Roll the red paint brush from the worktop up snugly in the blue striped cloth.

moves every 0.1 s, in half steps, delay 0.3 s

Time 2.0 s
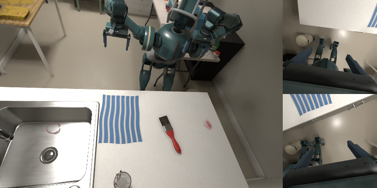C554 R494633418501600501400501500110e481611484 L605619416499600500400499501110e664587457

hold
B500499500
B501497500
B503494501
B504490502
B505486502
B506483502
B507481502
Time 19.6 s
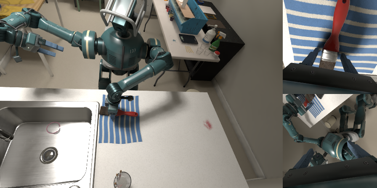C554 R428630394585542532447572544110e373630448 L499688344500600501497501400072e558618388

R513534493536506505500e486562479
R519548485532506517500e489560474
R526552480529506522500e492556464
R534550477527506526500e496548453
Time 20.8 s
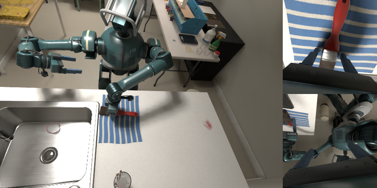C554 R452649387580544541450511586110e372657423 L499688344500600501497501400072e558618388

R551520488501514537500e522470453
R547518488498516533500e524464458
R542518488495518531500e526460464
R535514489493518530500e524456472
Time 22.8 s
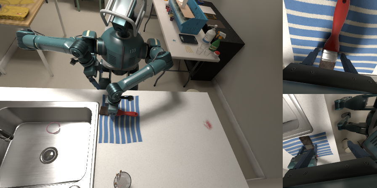C554 R478661378535593502493500600110e389628401 L499688344500600501497501400072e558618388

R508516493500500500460 L503468504
R514524491500500500460 L514458516499498502500
R517530489500500500460 L529458535500496504472
R521540486500498500464 L546472554499494506500
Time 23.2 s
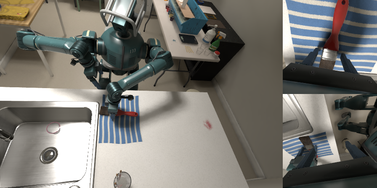C554 R479663377535593502493500600089e390628400 L500685344500600500497500400072e559616389

R524548481 L560492567501494507500
R525552482499500502500e519504476 L563502574500494509500
R524554483e518504478 L563504574500494509500
R517554489500500500500e512512481 L562504575501494507500
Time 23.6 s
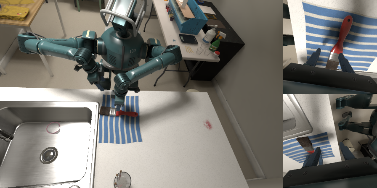C554 R484673373535594503492500600048e392630396 L511679357495600500502500400046e573609395

R509552491 L558510571501494507500
R505544496 L541530551502496505500e551502531
R501534498 L525548529503496504500e524508510
R498524499 L511546513502498501500
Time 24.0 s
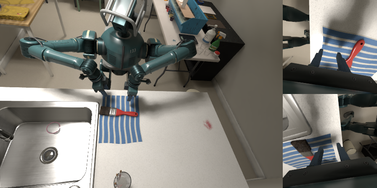C554 R487683371535594503492500600044e395633392 L522680371489599498506499400044e592606406

R500516500 L504534505
R500508500 L500518500
hold
hold
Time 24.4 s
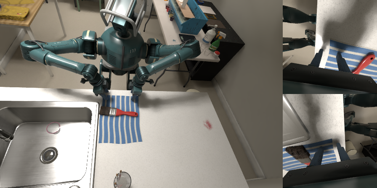C554 R487689371535594503492500600044e395635391 L526689375488599499507500400044e596608407

R500504500 L500506500
R500506500500500500460 L500504500503500499460
R499504497500500500460 L500504500502500501460
R500504500502500501460 L500504500502500501460
R499504502502500501468 L500504500503500499465
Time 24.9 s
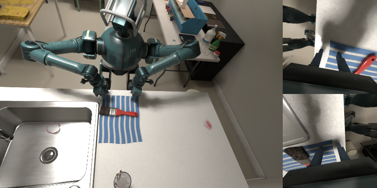C554 R487690371535594502492500600041e395635391 L526689375488599499507500400044e595607407

hold
hold
hold
L502504501500500500500
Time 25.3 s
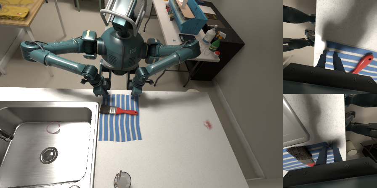C554 R487689371535594502492500600010e395635391 L526689375488599499508500400012e595608406

hold
hold
L500504500
hold
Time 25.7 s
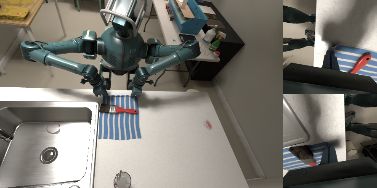C554 R487689371535594502492500600002e395635391 L526689375488599499508500400002e596608407

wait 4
R499498506 L499498506
R499488511 L500488509
R501476503 L500468500
R500468491 L500454487
R499458479 L500440466
R499450468 L501428446
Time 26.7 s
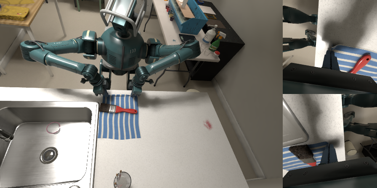C554 R487687372535594503492500600002e395634391 L526686376488599499507500400002e596607408

R500450453e517478493 L503434429e479496489
R502456440 L504450419e471500478
R502470431 L504472407e464512465
R501486426 L504496403e461524457
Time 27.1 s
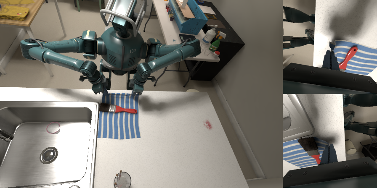C554 R487678367535594503492500600002e397631391 L526673367488599499507500400002e594606407

R501508426 L504524407e462532453
R500526432 L503548416
R499540445 L503568434
R499546459 L504578454
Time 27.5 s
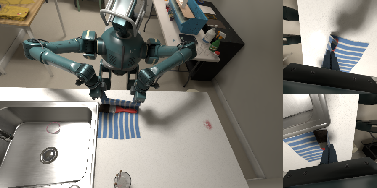C554 R488673349535594503492499600002e404631386 L527670345488599500507501400002e586611398

R499540477 L503566477
R498530487499500502515 L501550494498500499515
R497516496 L501528503
hold
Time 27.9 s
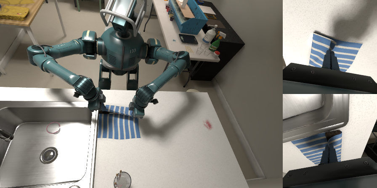C554 R488681340535594503492500600002e407635382 L527683335487599500507501400002e583619391

hold
hold
hold
R505502482 L505496487
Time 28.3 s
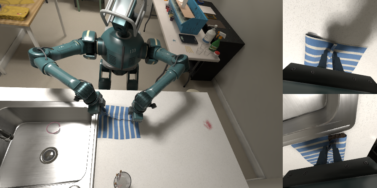C554 R488684340534594503492500600017e407636382 L527688335488599499507500400017e583620390

R510504460 L509490471
R512504434 L510486451
R511498413500500500527 L512482434500500500527
R511494406 L509484426
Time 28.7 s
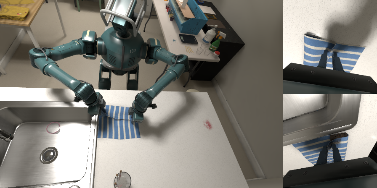C554 R489685334534594503492500600017e410636380 L528686330488599499507500400017e582621389

R509490405 L507486422
R506502415 L505504435
R505520426 L504526450
R503534452 L502534470
